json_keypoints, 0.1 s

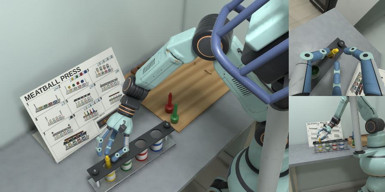R 416 316 142, -3 76 -65, 100 5 1, 43, tips 0 -29 147, 25 15 147, -26 15 147. Base. Camera -61 787 1128, 39 -57 -73, -83 -56 0
{"arm": {"points": [419.5, 224.7, 220.4, 384.9, 314.4, 142.1, 447.3, 317.4, 142.8], "thumb": [0.0, -29.1, 147.1], "index": [25.4, 14.5, 146.9], "middle": [-25.6, 14.7, 146.8]}, "base": [0.0, 0.0, 0.000]}

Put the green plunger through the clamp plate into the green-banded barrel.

{"arm": {"points": [419.0, 208.7, 242.6, 384.3, 297.0, 162.8, 446.6, 300.1, 163.5], "thumb": [0.0, -29.0, 147.2], "index": [25.4, 14.7, 146.8], "middle": [-25.5, 14.3, 146.4]}, "base": [0.0, 0.1, 0.000]}
